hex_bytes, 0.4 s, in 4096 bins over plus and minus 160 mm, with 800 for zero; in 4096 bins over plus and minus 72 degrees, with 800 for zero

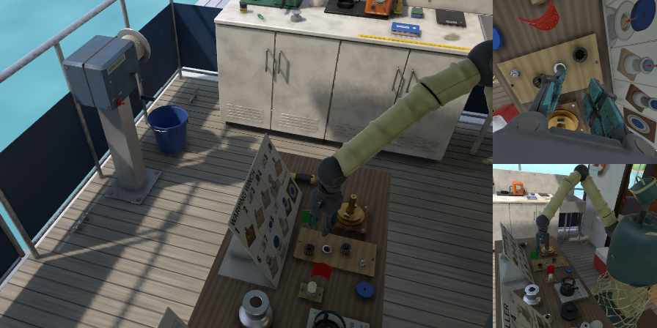R 243 1030 835, 0 100 0, -65 0 76, 43. Camera 1960, 0 68 74, 100 0 0

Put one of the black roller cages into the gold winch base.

A267D09C77FC7F88219E2
